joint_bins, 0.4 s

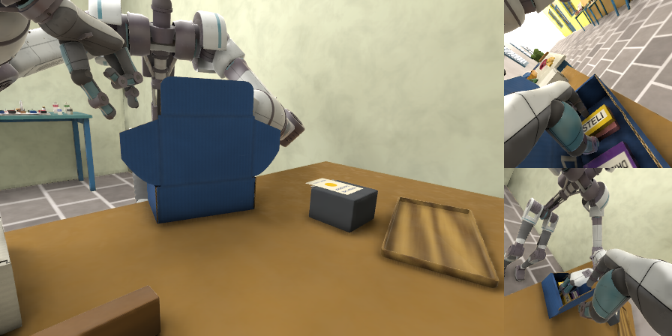R joints 87 33 -46 73 116 -107 -94, 730 -156 257, -6 34 -94, -70 66 28, 23, tips 21 28 153, 22 88 155, 9 55 93. L joints 63 30 -50 106 63 -71 -37, 645 -23 47, 16 0 -99, -5 100 -1, 31, tips 22 -22 153, 21 -94 155, 9 -54 91. Torso joints 466. Base. Camera 1323 -150 276, -89 40 -24, 40 92 4

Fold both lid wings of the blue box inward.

128 128 128 128 128 128 128 50 128 128 128 128 128 128 128 128 128 129 128 128 129 128 127 129 67 128 128 128 128 128 128 128 128 128 128 128 128 128
